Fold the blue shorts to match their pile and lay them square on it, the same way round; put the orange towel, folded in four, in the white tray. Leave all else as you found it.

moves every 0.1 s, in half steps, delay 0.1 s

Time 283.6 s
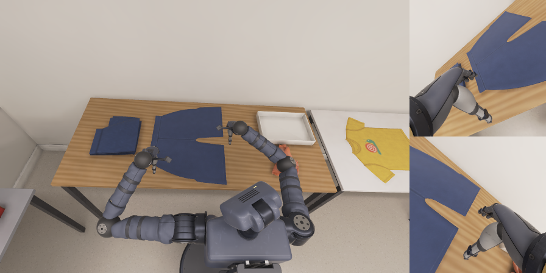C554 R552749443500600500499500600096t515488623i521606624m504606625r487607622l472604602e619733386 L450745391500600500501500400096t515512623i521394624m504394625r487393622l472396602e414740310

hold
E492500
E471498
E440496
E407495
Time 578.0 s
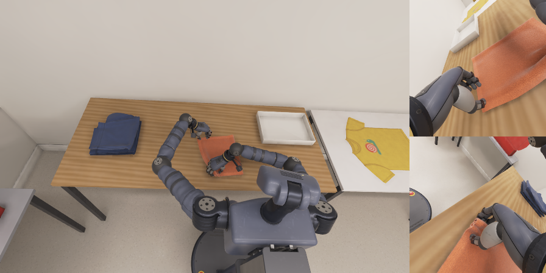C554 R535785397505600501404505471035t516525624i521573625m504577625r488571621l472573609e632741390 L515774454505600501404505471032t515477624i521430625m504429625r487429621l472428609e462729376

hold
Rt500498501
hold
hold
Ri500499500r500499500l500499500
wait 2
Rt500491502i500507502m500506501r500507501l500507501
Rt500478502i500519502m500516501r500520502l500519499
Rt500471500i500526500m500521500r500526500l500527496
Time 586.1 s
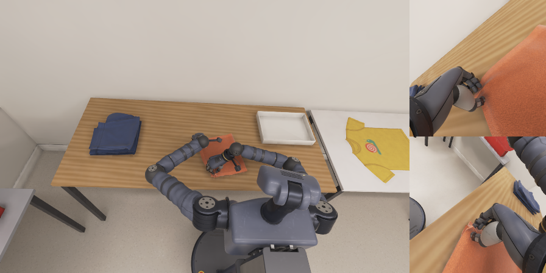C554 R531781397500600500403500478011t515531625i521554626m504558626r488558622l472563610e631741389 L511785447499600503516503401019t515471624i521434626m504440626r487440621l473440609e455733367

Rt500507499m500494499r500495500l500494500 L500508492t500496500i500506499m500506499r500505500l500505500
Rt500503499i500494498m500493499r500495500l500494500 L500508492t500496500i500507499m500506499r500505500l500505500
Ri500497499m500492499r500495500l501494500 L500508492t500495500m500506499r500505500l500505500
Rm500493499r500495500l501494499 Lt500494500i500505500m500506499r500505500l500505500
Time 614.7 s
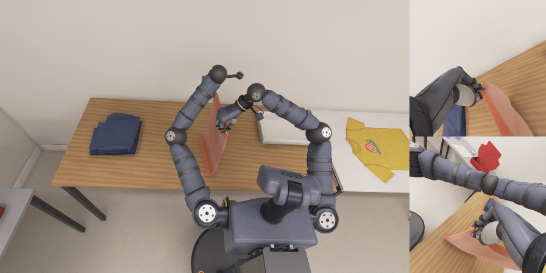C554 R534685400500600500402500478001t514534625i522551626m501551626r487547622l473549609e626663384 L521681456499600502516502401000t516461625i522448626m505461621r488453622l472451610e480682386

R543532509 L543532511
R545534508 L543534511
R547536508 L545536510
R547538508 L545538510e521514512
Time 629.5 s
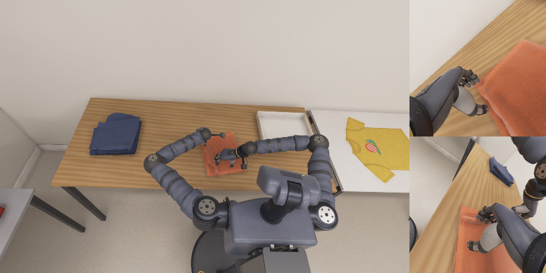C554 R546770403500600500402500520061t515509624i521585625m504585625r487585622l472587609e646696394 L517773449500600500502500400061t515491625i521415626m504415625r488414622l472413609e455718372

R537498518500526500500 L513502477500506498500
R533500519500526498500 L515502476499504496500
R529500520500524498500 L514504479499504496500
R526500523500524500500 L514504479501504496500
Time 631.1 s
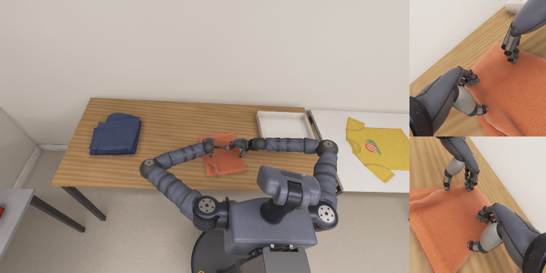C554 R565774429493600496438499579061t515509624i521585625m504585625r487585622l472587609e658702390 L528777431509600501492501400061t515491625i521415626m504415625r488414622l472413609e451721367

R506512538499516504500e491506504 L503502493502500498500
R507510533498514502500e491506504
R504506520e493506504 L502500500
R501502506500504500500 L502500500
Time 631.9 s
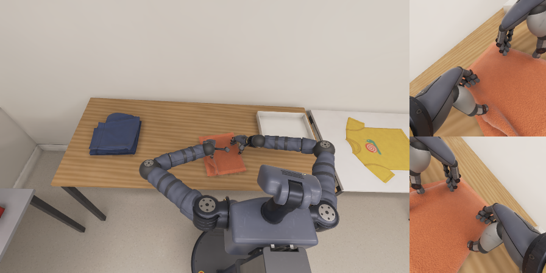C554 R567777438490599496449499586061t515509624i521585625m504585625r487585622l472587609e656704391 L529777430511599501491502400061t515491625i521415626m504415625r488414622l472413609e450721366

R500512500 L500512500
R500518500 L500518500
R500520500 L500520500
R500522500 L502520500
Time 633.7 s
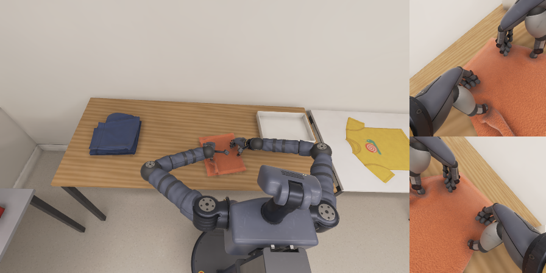C554 R567784438490599497449498586052t515512624i521579625m504579625r488579622l472581609e655709392 L529784430511599501491502400054t515489624i521421626m504421625r488420622l472419609e451724366

Rt500505500i500495500m500496500r500495500l500495500 Li500506500m500505500r500505500l500504500
Ri500495500m500496500r500494500l500495500 Lt500495500i500506500m500505500r500505500l500504500
Rt500505500i500495500m500496501r500494500l500495500 Lt500495500i500506500m500505500r500505500l500504500
Rt500505500i500495500m500496501r500494500l500495500 Lt500495500i500507500m500505500r500505500l500505500
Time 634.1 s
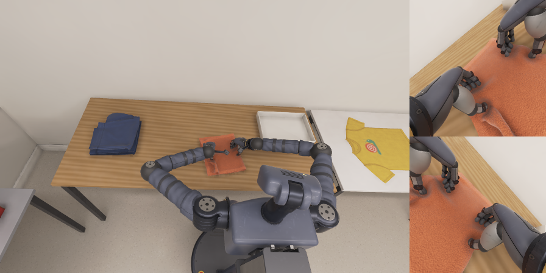C554 R567784438490599496449498586046t515514624i521575626m504575625r488575622l472575609e655709392 L529784430511599501491502400046t515487625i521426626m504425625r488425622l472424609e451724366

Rt500506500i500494500m500496500r500494500l500495500 L498508500498500500500t500494500i500507500m500505500r500506500l500505500
Rt500506500i500494500m500495500r500494500l500495500 Lt500494500i500507499m500505500r500506500l500505500
Rt500506500i500494500m500495500r500494499l500495500 Lt500494500i500508499m500505500r500506500l500505500
Rt500506500i500493500m500495500r500493499l500494500 Lt500494499i500507499m500505500r500506500l500505500
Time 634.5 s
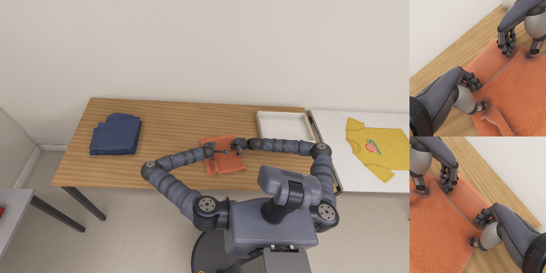C554 R567784438490599496449498586036t515519625i521568626m504570625r488568622l472568609e655709392 L530784430511599501491502400035t515482625i521434626m504431625r488432622l472431609e451724366

Rt500507500i500493500m500495500r500494500l501494500 Lt500493500i500505500m500505500r500506500l500506500
Rt500507499i500492499m500495500r500495500l501494500 Lt500493500i500505500m500505500r500506499l500506500
Rt500508499i500492499m500495500r500495500l500494500 Lt500494500i500505500m499505500r500506499l500506500
Rt500507499i500492499m499495500r500494500l500495500 Lt500493500i500506500m499505500r500506499l500506500
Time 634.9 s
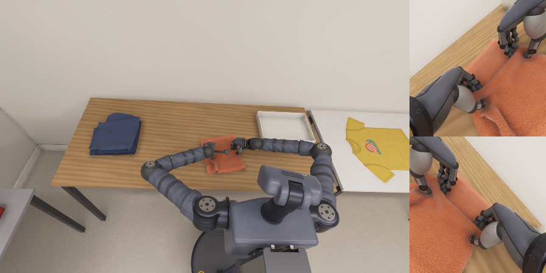C554 R566784438490599496449498586025t515524625i521562626m505565625r487561622l473561609e655709392 L530784430511599501491502400024t515477625i521440626m505437625r488439622l472438609e451724366

Rt500506500i500493500m499495500r500494500l500494500 Lt500492500i500506500m500505500r500505500l500506500
Rt500506500i499493500m500495500r500494499l500494500 Lt500491499i499507499m500505500r500505500l501506500
Rt500507500i499492499m500495500r500493499l500494500 Lt500491499i499508499m500506500r500506500l501506500
Rt500503500i499491498m500494500r500493499 Lt500495499i500508498m500506499r500506499l500506500
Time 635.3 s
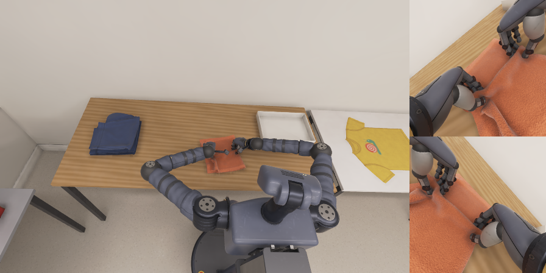C554 R566784438490599497449498586016t515527625i522556627m504560626r487556622l472553610e655709392 L530784430511599501491502400014t515472625i521445626m504441626r488444622l472445610e451724366

Rt500503499m500494499r500494499 Lm500506499r500507499
Rm500493499r501494499 L496508499t500492498i499505498m500502499r500506499
Ri500497499m500494499l500499500 Lt501477493i498512495m500505497
Rm500496499 Lt503463485i497519491m500509495
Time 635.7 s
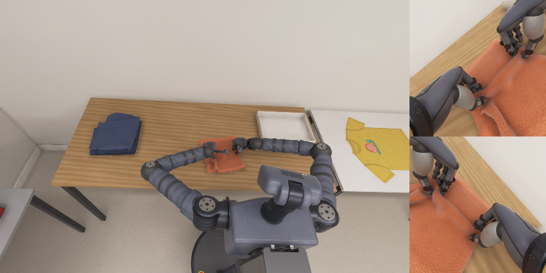C554 R566784438490599497449498586012t515526625i521551626m504556626r487550622l472550610e655709392 L530784430511599501491502400011t516472625i522448626m504445626r487450622l472451610e451724366

Rt501518496i499492497m500497498 Lt504458480i497524489m501511495
Rt502533489i498484493m501493496 Lm501511495
Rt504544479i497477488m501490494 Li496524488m501512494
Rt504542480m501489495r501494497 Lt504458479i496525488m500512494
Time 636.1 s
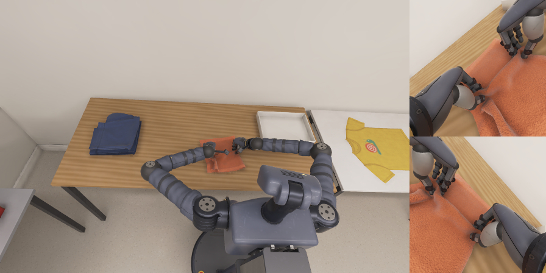C554 R566784438490599497449498586009t516529625i521551626m504554625r487549622l472549610e655709392 L530784430511599501491502400007t516468625i522448626m504445625r487451622l472451610e451724366

hold
Ri496477488
Rt504541480i496476488m500489495 Lt504457479m501513495
hold
Li496525487
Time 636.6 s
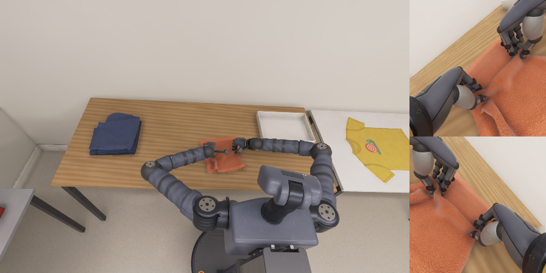C554 R566784438490599496449498586005t517532625i522551626m505553625r488547621l472549610e655709392 L530784430511599501491502400006t516468625i522449626m503447626r487451622l472451610e451724366

Rt504542479m499488494
Lt505456478m503513493
hold
hold
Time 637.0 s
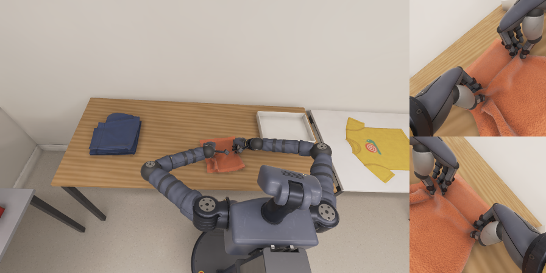C554 R566784438490599496449498586004t517532625i522551626m502552625r488547621l472549610e655709392 L530784430511599501491502400005t516467625i522448626m504447626r487451622l472451610e451724366

Rm503489495
hold
hold
hold
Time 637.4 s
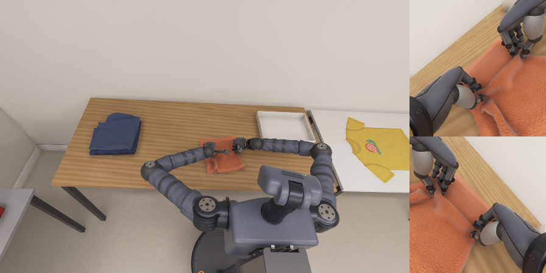C554 R566784438490599497449498586004t517532625i522551626m505551625r488546621l472549610e655709392 L530784430511599501491502400005t517467625i522447626m506447626r487451622l472451610e451724366

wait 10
R502496500 L498496500
R502482502 L498482500
R502472502i496475487 L498470500
R502464500e504470499 L498462498e500492500
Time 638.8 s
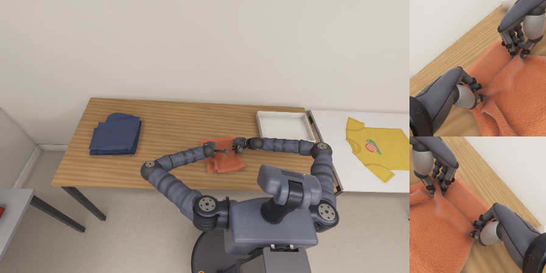C554 R567782438490599496449498586004t517533625i522551626m506552626r488546621l472549610e655708392 L529782430511599501491501400005t517467625i522447626m506447626r487451622l472451610e451723366

R502458500 L498460498e496478501
R502456500 L498458498e494470501
R502454502 L498454500
R504452501 L500452498
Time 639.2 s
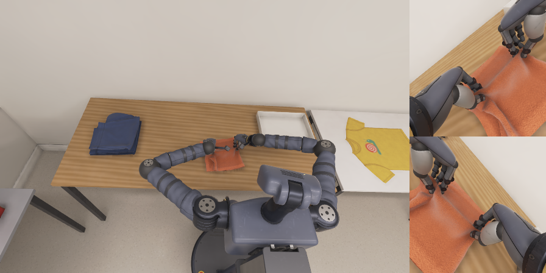C554 R567775438490599496449498586004t517533625i522551626m506552626r488546621l472549610e656702391 L529775430511599501491502400005t517467625i522447626m506447626r487451622l472451610e450719366

R504448499 L498448500
R502446500 L498446500
R502446502 L498446498
R502446502e503466493 L498446498
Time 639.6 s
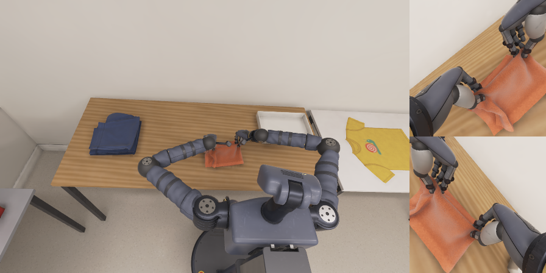C554 R567763438490599496449498586004t517533625i522551626m506552626r488546621l472549610e658697390 L529763430511599501491502400005t517467625i522447626m506447626r487451622l472451610e450715367

R502448502 L498448500
R502448502 L498448500
R504450501 L498452498
R504454501 L498454500
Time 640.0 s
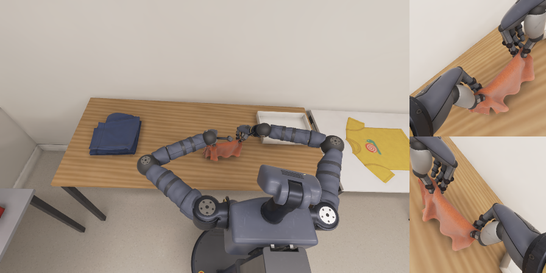C554 R567752438490599496449498586004t517533625i522551626m506552626r488546621l472549610e658690389 L529752430511599501491502400005t517467625i522447626m506447626r487451622l472451610e450711367

R504460501 L498458500e500478502
R502462502e502490498 L498462500e500476500
R503464503e501482494 L498466500
R504470501e499482494 L498470498
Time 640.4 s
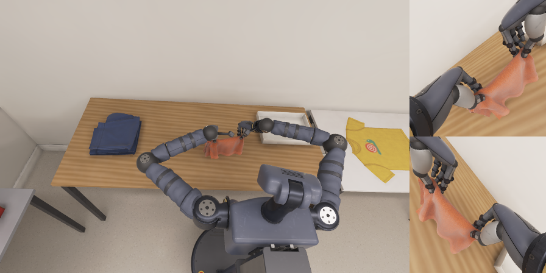C554 R567743438490599496449498586004t517533625i522551626m506552626r488546621l472549610e659687388 L529743430511599501491502400005t517467625i522447626m506447626r487451622l472451610e450706367

R504480501e501486496 L498480498
R504492501 L498492500
hold
hold
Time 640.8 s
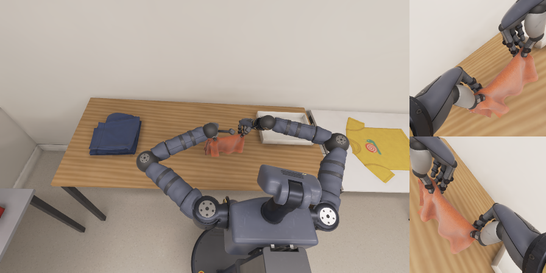C554 R567738438490599496449498586004t517533625i522551626m506552626r488546621l472549610e658684387 L529739430511599501491502400005t517467625i522447626m506447626r487451622l472451610e450704368

hold
hold
hold
hold
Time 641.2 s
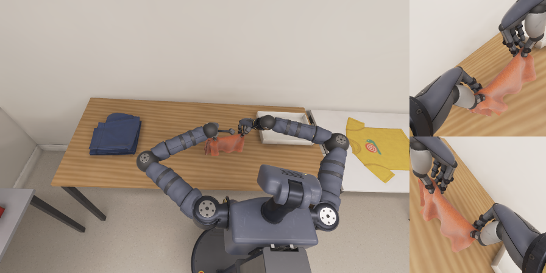C554 R567738438490599496449498586004t517533625i522551626m506552626r488546621l472549610e658684387 L529739430511599501491502400005t517467625i522447626m506447626r487451622l472451610e450704368

hold
hold
hold
hold
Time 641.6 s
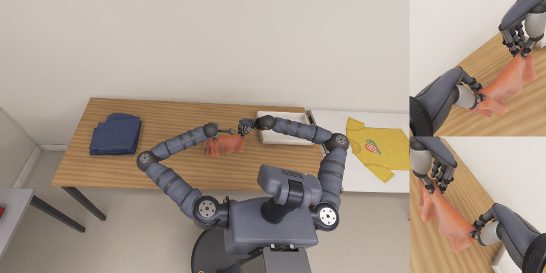C554 R567738438490599496449498586004t517533625i522551626m506552626r488546621l472549610e658684387 L529739430511599501491502400005t517467625i522447626m506447626r487451622l472451610e450704368

hold
hold
hold
hold
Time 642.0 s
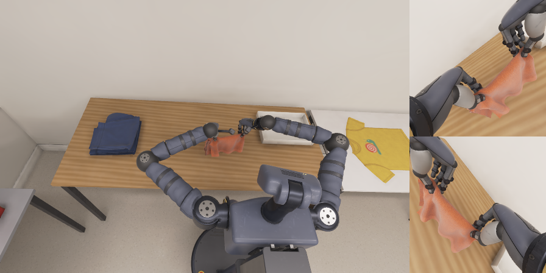C554 R567738438490599496449498586004t517533625i522551626m506552626r488546621l472549610e658684387 L529739430511599501491502400005t517467625i522447626m506447626r487451622l472451610e450704368

hold
hold
hold
hold
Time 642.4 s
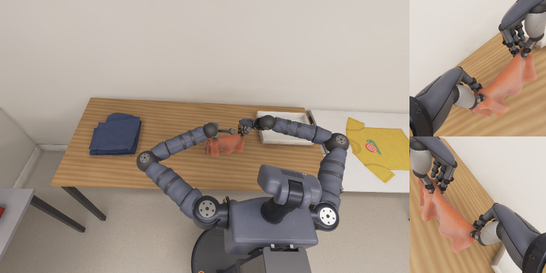C554 R567738438490599496449498586004t517533625i522551626m506552626r488546621l472549610e658684387 L529739430511599501491502400005t517467625i522447626m506447626r487451622l472451610e450704368

hold
hold
hold
hold
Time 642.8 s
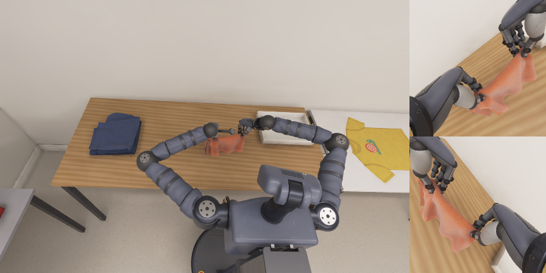C554 R567738438490599496449498586004t517533625i522551626m506552626r488546621l472549610e658684387 L529739430511599501491502400005t517467625i522447626m506447626r487451622l472451610e450704368

hold
hold
hold
hold
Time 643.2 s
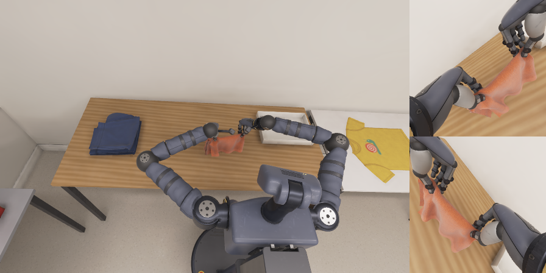C554 R567738438490599496449498586004t517533625i522551626m506552626r488546621l472549610e658684387 L529739430511599501491502400005t517467625i522447626m506447626r487451622l472451610e450704368

hold
hold
hold
hold
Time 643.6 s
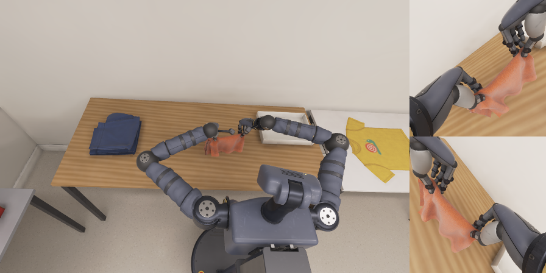C554 R567738438490599496449498586004t517533625i522551626m506552626r488546621l472549610e658684387 L529739430511599501491502400005t517467625i522447626m506447626r487451622l472451610e450704368

R520502496500498500500 L515500493
R537502490 L531502485500498502500
R546502488500498498500 L543502480500496502500
R550502485500496498500 L547500479
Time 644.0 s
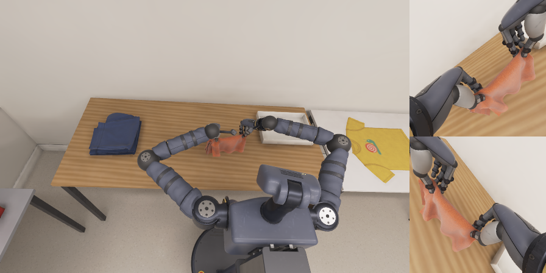C554 R569739437490599496448498586004t517533625i522551626m506552626r488546621l472549610e662685385 L531739429511599501491502400005t517467625i522447626m506447626r487451622l472451610e452704370

R552502484 L547502479500496500500
R555502481500496500500 L550502477500496500500
R561502480e553504463 L557502473500496500500
R567504479500496498500 L563502472500496500500
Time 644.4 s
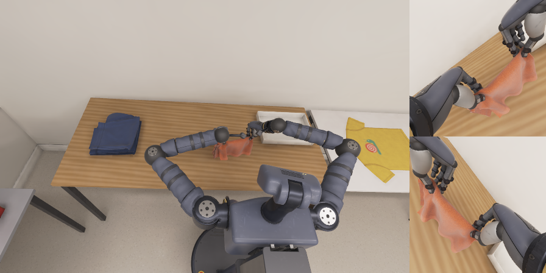C554 R579739434490599496446498584004t517533625i522551626m506552626r488546621l472549610e672686380 L541739425511599501494502400005t517467625i522447626m506447626r487451622l472451610e458704376

R569504478500496498500 L565504471500496502500e556486541
R567504479500496500500 L565504471498494502500
R567502479500494500500 L563504470498494500500
R567502479 L561502472500496500500
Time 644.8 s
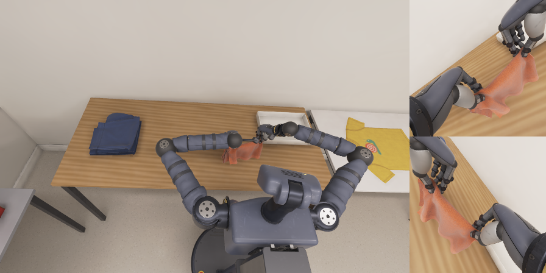C554 R594740429490599496444498583004t518533625i522551626m506552626r488546621l472549610e683688371 L557740418511599502498502400005t517467625i522447626m506447626r487450622l472451610e470702385

R563504480500496498500 L559502472500496500500
R557504481500496498500 L556502473500496500500
R554502484500496498500e532508458 L550504477500496500500
R550502485500496498500e530508459 L547502479
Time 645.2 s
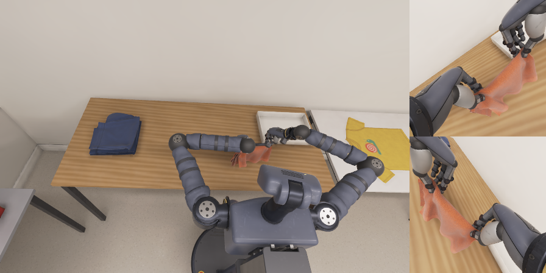C554 R605740425490599495441498581004t518533625i522551626m506552626r488546621l472549610e692692362 L568740413511599502500502400005t516467625i522447626m506447626r487450622l472451610e484702392

R546502486e523508464 L543502480498496502500
R540502487500498500500 L535502482
R525500494500498500500 L522502489500498500500
hold
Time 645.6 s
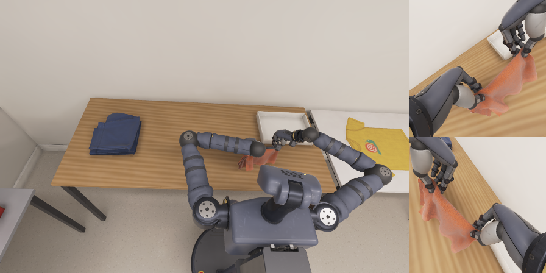C554 R616741421490599495439498579004t518533625i522551626m506552626r488545621l472549610e698694354 L579741408510599502503502400005t516467625i522447626m506447626r487450622l472451610e495701395

R502500502
L496500499
hold
B500500494
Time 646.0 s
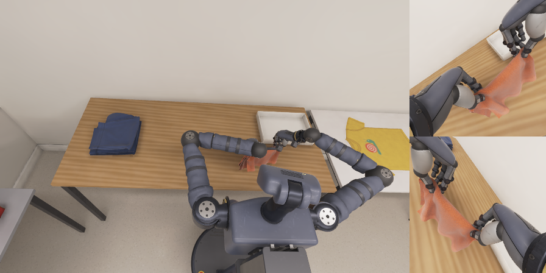C554 R617741421490599495439498579004t518533625i522551626m506552626r488545621l472549610e698694353 L580741408511599502503502400005t516467625i522447626m506447626r487450622l472451610e496701395

B501500483
B502500469
R506500501 B504500456
L504502499 B504500445
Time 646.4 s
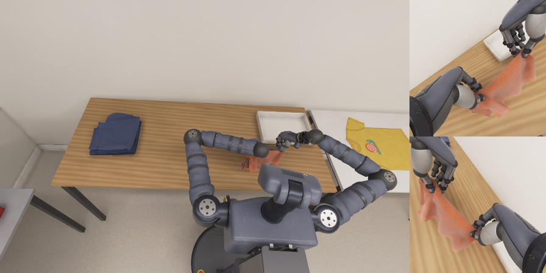C554 R622741419490599495442498582004t518533625i522551626m506552626r488545621l472549610e701694347 L585741408511599502499502400005t516467625i522447626m506447626r487450622l472451610e501701399

R509500501 B505500437
B505500431
B505500427
B505500425
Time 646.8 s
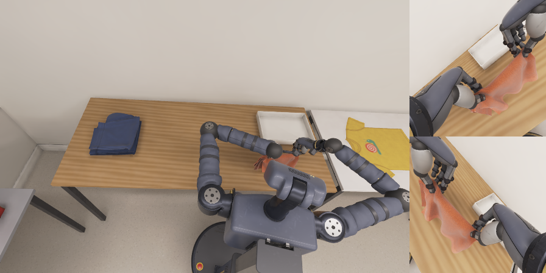C554 R645741409489599497458498591004t517533625i522551626m506552626r488546621l472549610e708694324 L606741405511599500481502402005t517467625i522447626m506447626r487451622l472451610e521701412

B506500426
B505500430
L497500500 B505500437
B504500446
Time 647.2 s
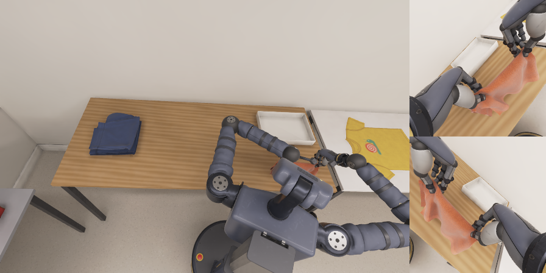C554 R668741392489599500479498598004t516533625i522551626m506553626r488546621l472549610e711694295 L629741397511599497460502409005t518467625i522447627m506447626r487451622l472451610e548701422

R500498500t505541479 B503500457
B502500469
Rm499487493 L496500501 B502500483
R500500503 L494500503 B504500495
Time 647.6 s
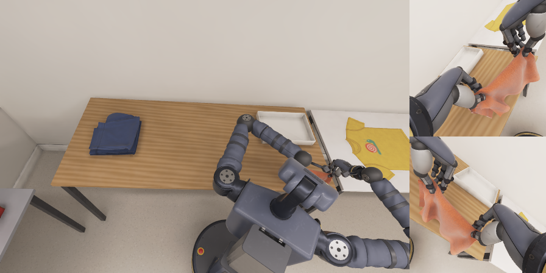C554 R680741379489599501493498600004t515533625i522551626m506553626r488546621l472549610e709694277 L642741389510599496447502415005t519467625i522447627m506447626r487451622l472451610e565701425

B513500501
R502500504 B528500502
B543500501
B552500500
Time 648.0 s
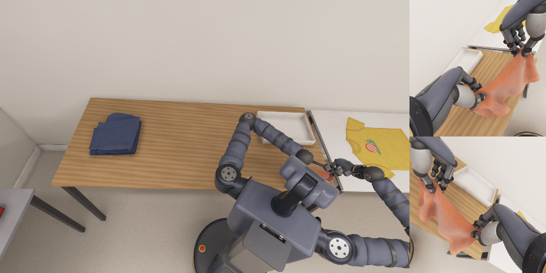C554 R682740383489599502493497600004t515533625i522551626m503553626r488546621l472549610e713694282 L645740393511599496447503415005t519467625i522446627m506447626r487451622l472451610e569701431

B556500500
B554500500
B548500501
B537500501
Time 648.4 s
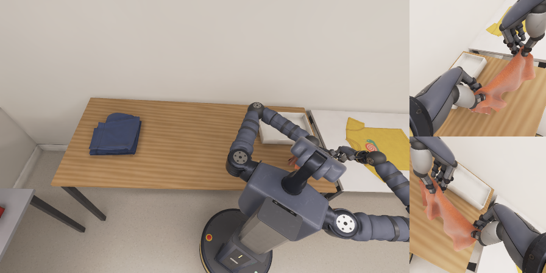C554 R697741403489599501493498600004t515533625i522551626m503553626r488546621l472549610e726694301 L659741413510599496447502415005t519467625i522446627m506447626r487451622l472451610e582701450

B522500500
B508500503
B503500515
B505500533
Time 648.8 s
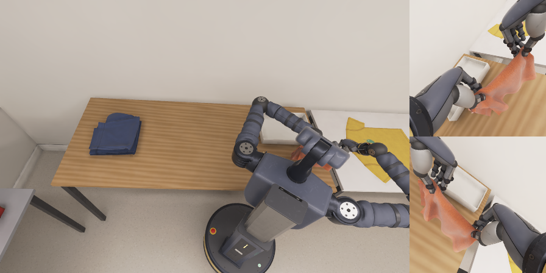C554 R703742413489599501493498600004t515533625i522551626m503553626r488546621l472549610e732694311 L665741423510599495447501415005t519467625i522446627m506447626r487451622l472451610e588701459

R501500504499500499500 B509500550
R503504511 L498506513 B511501559
L497504508 B512501561
R500498500 B511501555
